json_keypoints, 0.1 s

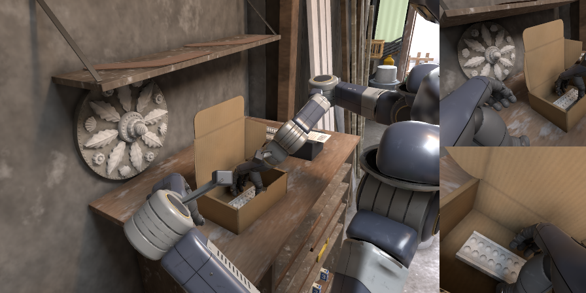R 468 -7 25, 3 15 -99, 99 -15 0, 62, tips 15 10 125, 21 84 126, 4 90 125, -12 84 122, -27 86 110. L 436 273 179, 6 -57 -82, -81 45 -38, 56, tips 15 -11 125, 21 -82 125, 4 -82 125, -13 -83 122, -27 -85 109. Base. Camera 84 678 559, 51 -75 -42, -84 -54 -6
{"right": {"points": [464.8, -25.1, 144.0, 427.5, -0.3, 25.3, 508.8, -13.0, 25.6], "thumb": [14.7, 9.8, 124.6], "index": [21.0, 83.9, 125.6], "middle": [3.9, 90.2, 125.3], "ring": [-12.3, 84.1, 121.6], "little": [-27.5, 85.5, 109.7]}, "left": {"points": [428.1, 341.7, 277.2, 404.6, 290.1, 164.8, 466.4, 255.9, 193.5], "thumb": [15.3, -11.0, 124.5], "index": [20.7, -82.2, 125.4], "middle": [3.8, -82.3, 125.1], "ring": [-12.8, -83.4, 121.9], "little": [-27.5, -85.3, 109.3]}, "base": [0.0, 0.0, 0.000]}

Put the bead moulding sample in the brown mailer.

{"right": {"points": [461.8, -26.0, 192.3, 424.4, -1.1, 73.8, 504.8, -13.6, 73.8], "thumb": [14.7, 10.0, 124.9], "index": [21.0, 83.7, 125.6], "middle": [3.9, 87.2, 126.2], "ring": [-12.3, 83.9, 121.6], "little": [-27.4, 84.6, 109.6]}, "left": {"points": [428.2, 341.7, 277.0, 404.8, 290.1, 164.6, 466.6, 255.8, 193.3], "thumb": [15.4, -10.7, 124.5], "index": [20.7, -81.9, 125.4], "middle": [3.8, -82.1, 125.1], "ring": [-12.8, -83.2, 121.9]}, "base": [0.1, 0.0, 0.000]}
